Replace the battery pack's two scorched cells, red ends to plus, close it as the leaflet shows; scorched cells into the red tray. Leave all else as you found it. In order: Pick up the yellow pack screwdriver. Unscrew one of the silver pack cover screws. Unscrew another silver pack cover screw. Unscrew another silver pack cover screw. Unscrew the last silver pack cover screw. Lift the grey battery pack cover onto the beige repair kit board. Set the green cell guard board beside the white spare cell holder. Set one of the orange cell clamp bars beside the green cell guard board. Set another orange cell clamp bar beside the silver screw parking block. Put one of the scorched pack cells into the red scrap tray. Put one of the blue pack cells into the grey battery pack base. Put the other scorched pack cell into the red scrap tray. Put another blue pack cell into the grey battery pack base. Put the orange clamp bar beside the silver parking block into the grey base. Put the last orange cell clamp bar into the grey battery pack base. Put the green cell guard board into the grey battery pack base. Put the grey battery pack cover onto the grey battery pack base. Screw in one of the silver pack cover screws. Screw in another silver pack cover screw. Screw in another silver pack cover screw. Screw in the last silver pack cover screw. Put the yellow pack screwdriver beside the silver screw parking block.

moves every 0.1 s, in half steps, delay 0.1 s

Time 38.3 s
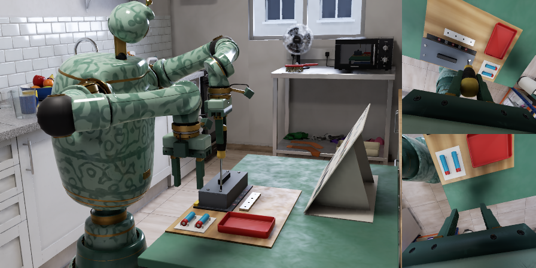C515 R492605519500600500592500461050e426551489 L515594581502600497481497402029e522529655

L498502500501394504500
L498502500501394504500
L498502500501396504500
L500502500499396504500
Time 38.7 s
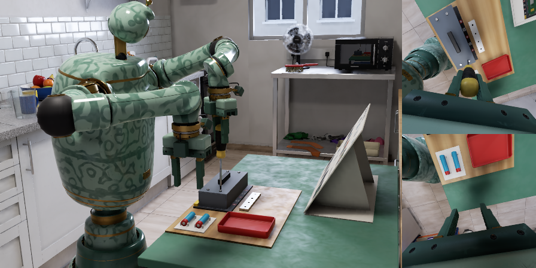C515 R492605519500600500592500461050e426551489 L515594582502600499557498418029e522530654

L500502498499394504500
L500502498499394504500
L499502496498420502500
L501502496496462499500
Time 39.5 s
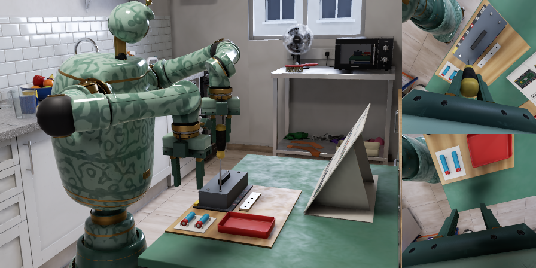C515 R492605519500600500592500461050e426551489 L515594582500600501600500502029e522532654

L501492496
L501490496497528497500
L500492500497572497500
L500496500495604495500
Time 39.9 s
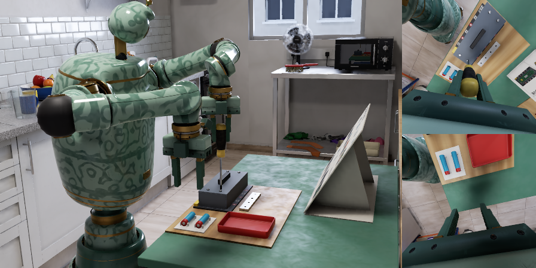C515 R492605519500600500592500461050e426551489 L515593581501600500600499493029e522531654

L500498500497612495500
L500498500499612496500
L500498500497612495500
L500498500497612495500
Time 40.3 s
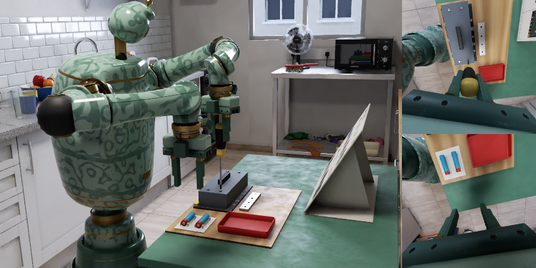C515 R492605519500600500592500461050e426551489 L515593581502600498563498423029e522530655

L500498500497612495500
L498498498497614495500
L498498498497614495500
L498498500497612495500
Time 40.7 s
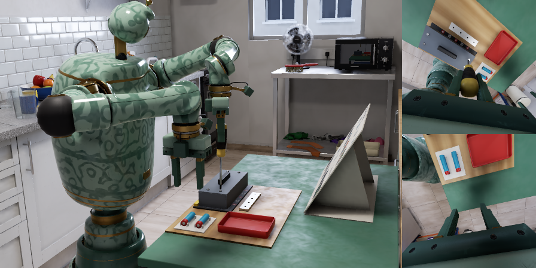C515 R492605519500600500592500461050e426551489 L515593581501600496482496402029e522529656

L498498502497612495500
L500500502499614496500
L500500500499614496500
L498498500497612495500
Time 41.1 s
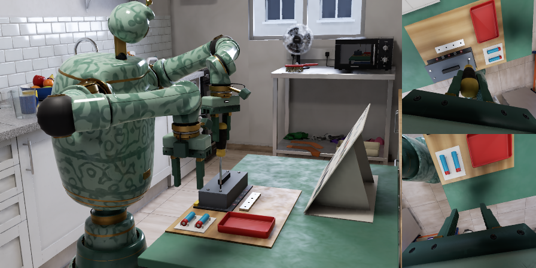C515 R492605519500600500592500461050e426551489 L515593581499600496413497450029e522529656

L496498501497614495500
L498498502497614495500
L498500500497612495500
L498500502499614496500
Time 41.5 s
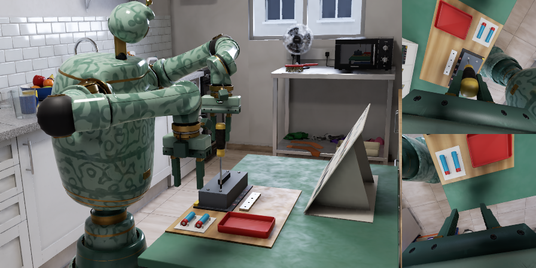C515 R492605519500600500592500461050e426551489 L515593581498600497406499533029e522528655

L498498502499614496500
L498498502497612495500
L500498502497614495500
L500498502499614496500
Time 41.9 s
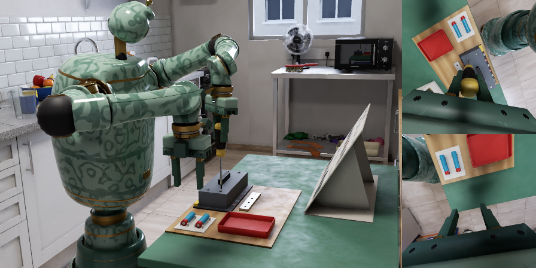C515 R492605519500600500592500461050e426551489 L515593581498600499464501593029e521528654

L500498502499612496500
L500498502499612496500
L500498502497614495500
L500500500498588498500
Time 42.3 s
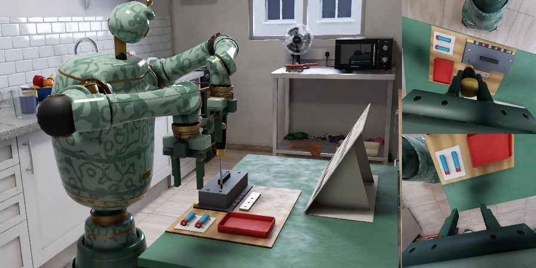C515 R492605519500600500592500461050e426551489 L515593581499600500548500588029e520527654

L500500500500542498500
hold
hold
hold
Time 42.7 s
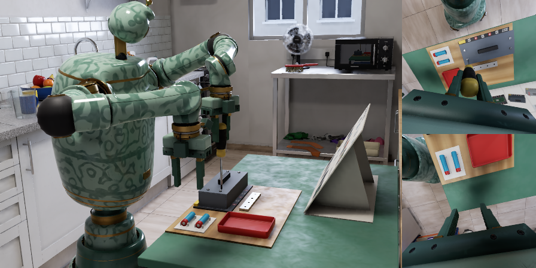C515 R492605519500600500592500461050e426551489 L515593581500600501579500562029e520527653

L500492502
L498488502
L496492499498502500500
L495496497
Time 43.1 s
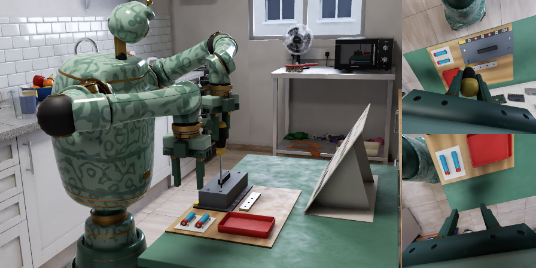C515 R492605519500600500592500461050e426551489 L515592581500600500579500562029e520526653

L497498497500500500500
hold
hold
hold
L498502500
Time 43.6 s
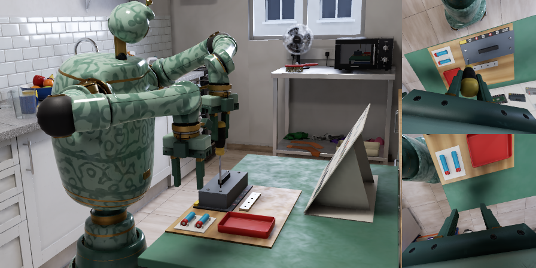C515 R492605519500600500592500461050e426551489 L514591581500600500579500562029e519526653

L498508500
L498510500500476502500
L498506502501434504500
L498504502501404504500
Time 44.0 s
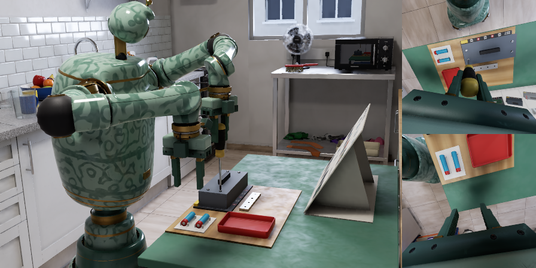C515 R492605519500600500592500461050e426551489 L514593581499600500569501572029e520527653

L498500500501394504500
L500500500503394505500
L500500500503394507500
L500500500501394504500
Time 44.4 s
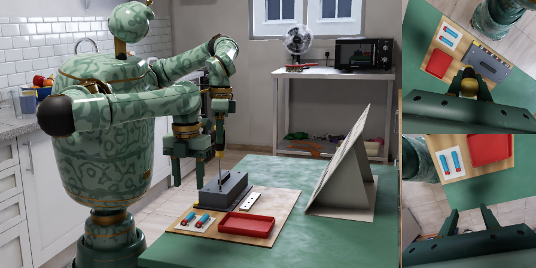C515 R492605519500600500592500461050e426551489 L514594580498600499497501600029e521528653

L498502500501396504500
L500502500501396504500
L500502500501394504500
L500504500503394507500
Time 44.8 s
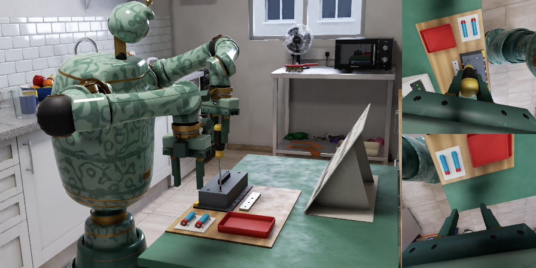C515 R492605519500600500592500461050e426551489 L514594580498600496426501567029e521529655

L500502500503394505500
L500502502501394504500
L500502502501394504500
L502502500501396504500
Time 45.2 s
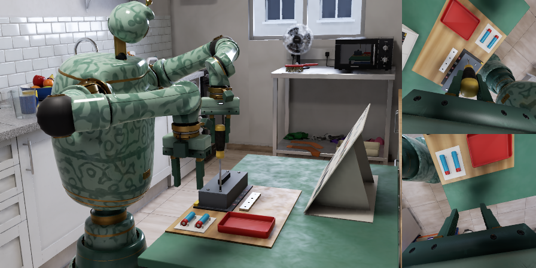C515 R492605519500600500592500461050e426551489 L514594580499600494400499492029e522529656

L500502500503396505500
L500502500503394505500
L500502502501394504500
L500502502501394504500
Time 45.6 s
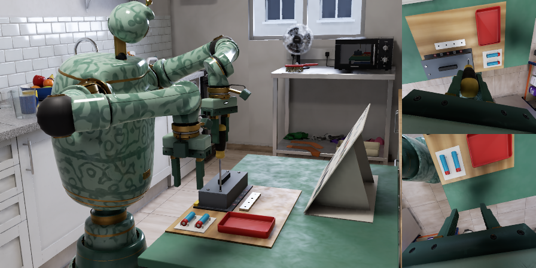C515 R492605519500600500592500461050e426551489 L515594580501600495437497423029e522529655

L502502502501394504500
L500502502503394505500
L500502502503396505500
L500502502501396504500
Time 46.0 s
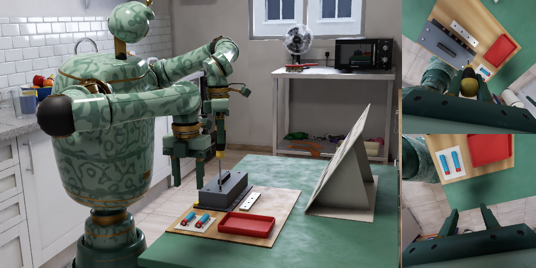C515 R492605519500600500592500461050e426551489 L515594580503600496512496401029e522530655

L500502502501394504500
L500502502503394505500
L500502502503394505500
L500502502503394505500
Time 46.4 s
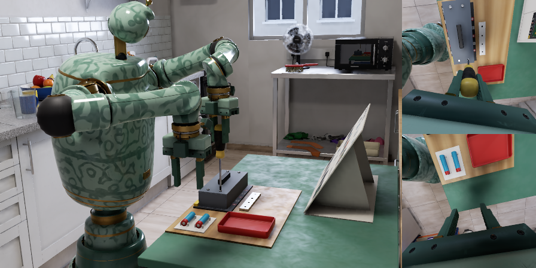C515 R492605519500600500592500461050e426551489 L515594581503600498580497440029e522531654

L500504502503394505500
L498504502502418502500
L500504502502462500500
hold
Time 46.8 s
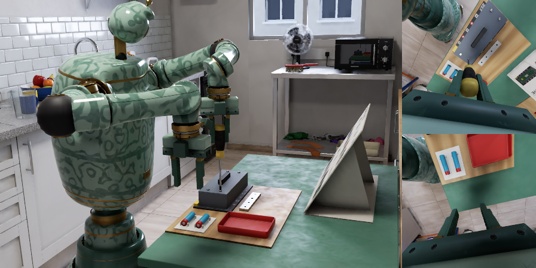C515 R492605519500600500592500461050e426551489 L514594581502600499600498502029e522532654

hold
L500504502
L500500502
L500496502
L500494502500528498500
L500494502499574496500
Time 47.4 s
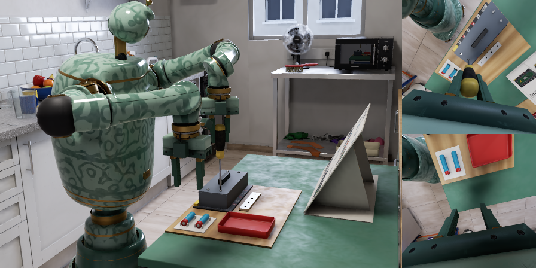C515 R492605519500600500592500461050e426551489 L514594581501600499600499504029e522532654

L500496500499606494500
L500496500499614494500
L500498500499616494500
L500498500497616495500
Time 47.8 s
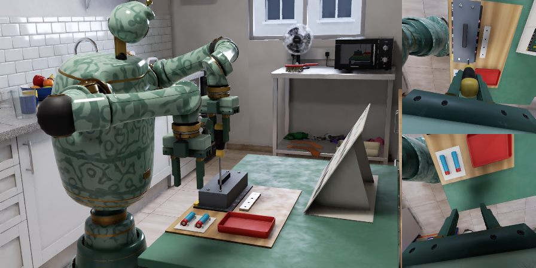C515 R492605519500600500592500461050e426551489 L515593581503600499579497438029e522530654

L500498498497616495500
L500498498499616494500
L498498500499616494500
L498498500497616495500
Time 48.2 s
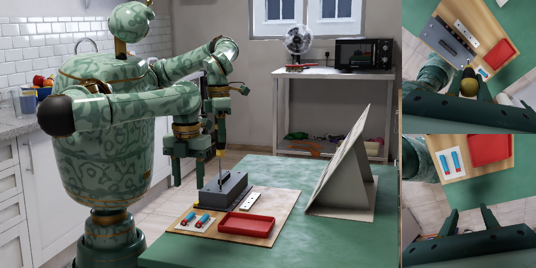C515 R492605519500600500592500461050e426551489 L515593580503600496501496400029e522529655

L498498500497616495500
L498500500497616495500
L498498500499616494500
L498498500499616494500
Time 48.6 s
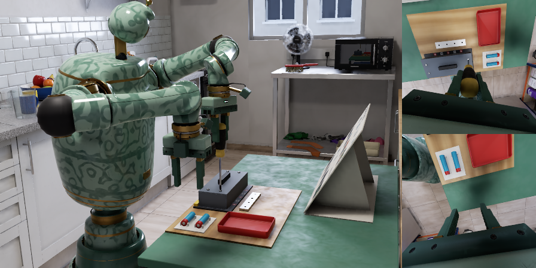C515 R492605519500600500592500461050e426551489 L515593580501600494423497436029e522529656

L498498500497616495500
L498500502497618495500
L498500502499618496500
L498498502499616494500
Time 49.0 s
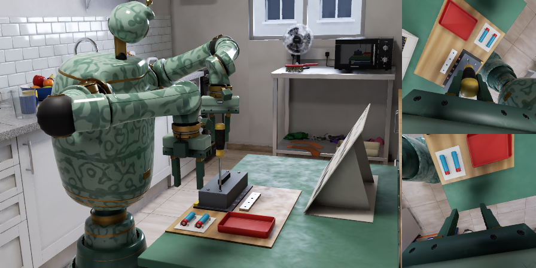C515 R492605519500600500592500461050e426551489 L514593580498600494402499519029e522529656

L498498502497616493500
L498498502497618495500
L498498502499616496500
L500500502499616494500
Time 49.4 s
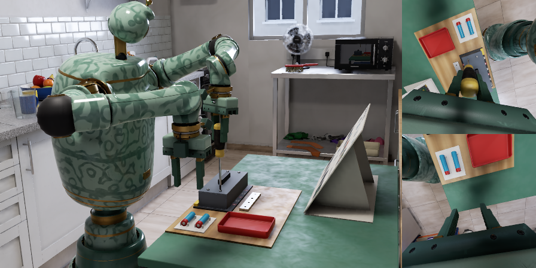C515 R492605519500600500592500461050e426551489 L514593580497600497454501589029e521528654

L500498502499590496500
L500498502500544498500
hold
hold
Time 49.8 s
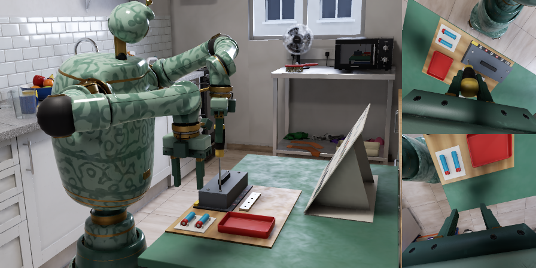C515 R492605519500600500592500461050e426551489 L514593581497600499515501599029e520528653

hold
L498500500
L499504496
L501506494502486498500
L500502498504442501500
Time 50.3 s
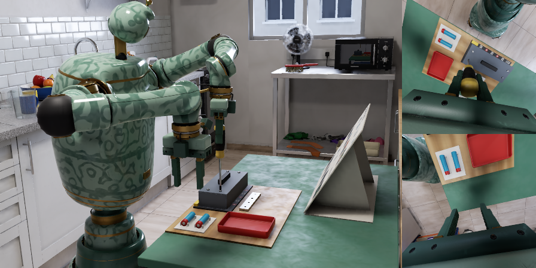C515 R492605519500600500592500461050e426551489 L514594580498600500514500599029e520528653

L500500500502402502500
L502502500502386502500
L502500500502384502500
L502500502503382503500
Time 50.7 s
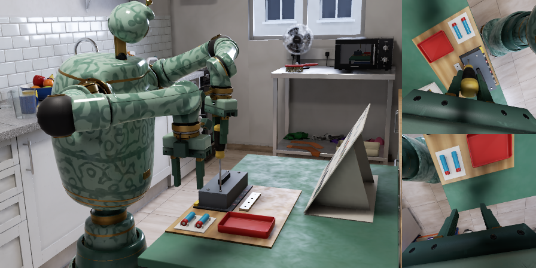C515 R492605519500600500592500461050e426551489 L514594579497600499445500583029e520528653

L502502502503382503500
L500500502503384503500
L500500502503384503500
L500502502503384503500
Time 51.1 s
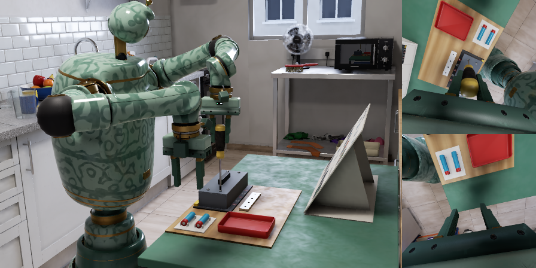C515 R492605519500600500592500461050e426551489 L514594579498600496400499509029e521529654

L500502502503384503500
L500502502503384503500
L498502502503382505500
L498502502503382505500
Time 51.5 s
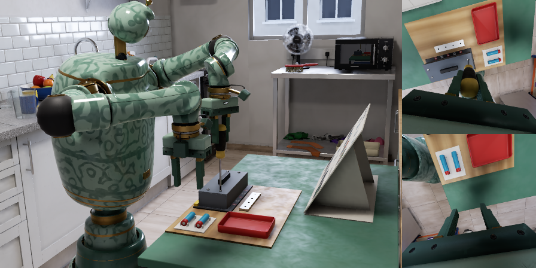C515 R492605519500600500592500461050e426551489 L515594580501600496430498428029e521529654

L498502502503384505500
L498502502503384505500
L498502502501382504500
L498502502501384504500
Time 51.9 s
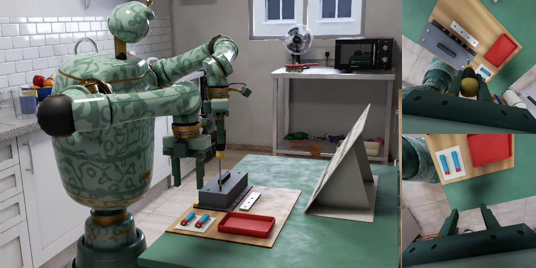C515 R492605519500600500592500461050e426551489 L515594580503600498512497401029e521529653

L498502500501384504500
L498502500501384504500
L498502500501384504500
L500502500501382504500
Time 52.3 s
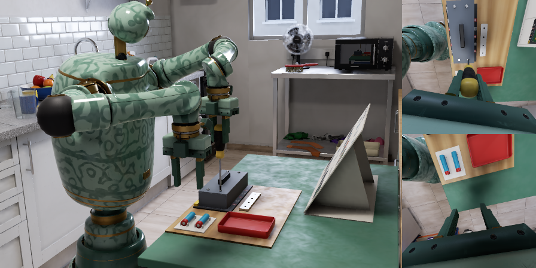C515 R492605519500600500592500461050e426551489 L514593580503600500585498447029e521529652

L500500500502398502500e506516499
L500496500500442502500
L500490502
L500488500498524498500
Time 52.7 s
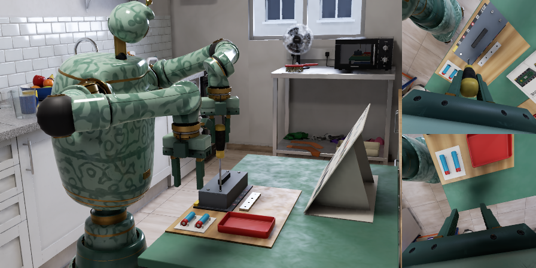C515 R492605519500600500592500461050e426551489 L514593580501600501600499503029e521532652

L500494500499574496500
L498498500499606496500
L500498500498616498500
L500498500498616498500
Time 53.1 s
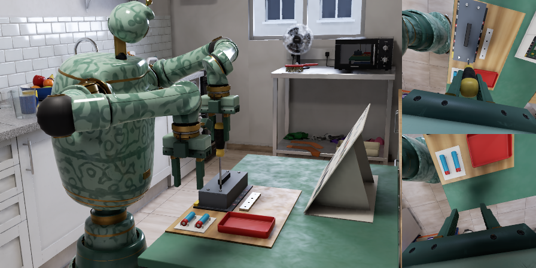C515 R492605519500600500592500461050e426551489 L515592580503600500585498447029e521530652

L500498500499616496500
L500498500499616496500
L500498500498616498500
L500498500497616497500
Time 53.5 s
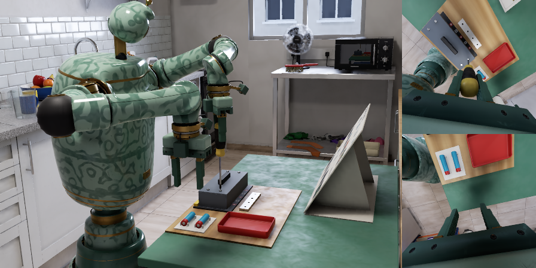C515 R492605519500600500592500461050e426551489 L515592580502600498512498401029e521529653

L498498500497616495500
L498498500497616495500
L498500500498616498500
L498500500498616498500
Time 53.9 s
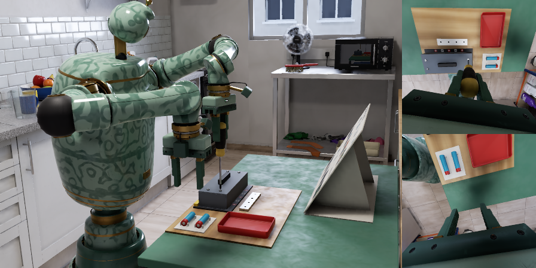C515 R492605519500600500592500461050e426551489 L515592579501600496431498428029e521528654

L498498500499618496500
L498498502497616495500
L498498502498616498500
L500498502498616498500
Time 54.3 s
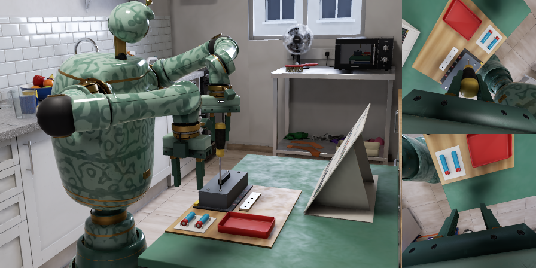C515 R492605519500600500592500461050e426551489 L514592579499600496400499508029e521528654

L500498500499616496500
L498500502499616496500
L498498502498618498500
L498498502498618498500
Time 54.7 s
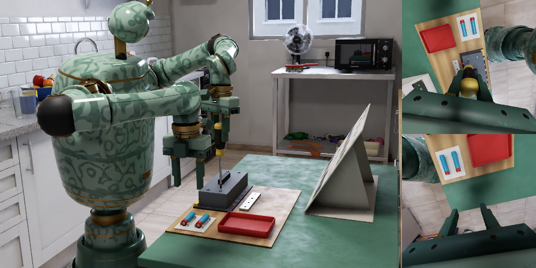C515 R492605519500600500592500461050e426551489 L514592580498600499444499583029e520528653

L498498502497616497500
L498498500498590498500
L500498500500542498500
hold
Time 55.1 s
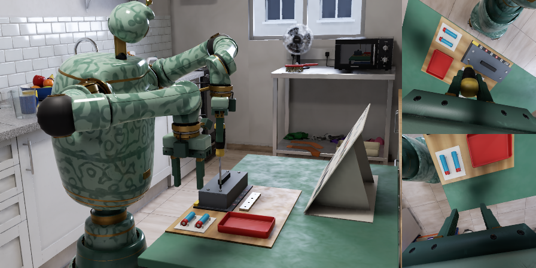C515 R492605519500600500592500461050e426551489 L514592580498600501514500599029e520527652

hold
L500498502500500500500
hold
L498502502
L498506502
L500510502
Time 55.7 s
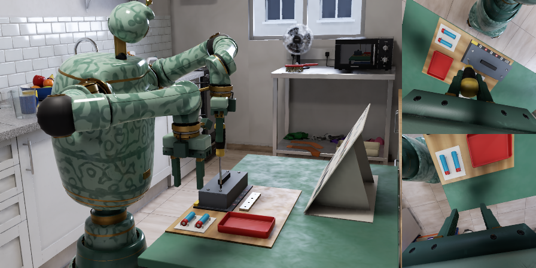C515 R492605519500600500592500461050e426551489 L514592580498600501515499599029e519527652

L500506500500466500500
L500502500502418502500
L502502500502390502500
L502502502502384502500
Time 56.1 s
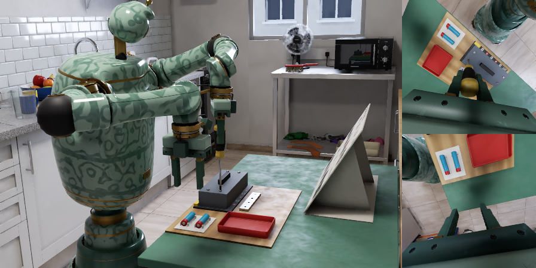C515 R492605519500600500592500461050e426551489 L514593580497600500485500599029e520528652

L502502502503384503500
L502502500503384503500
L500502502503382503500
L500502502503382503500
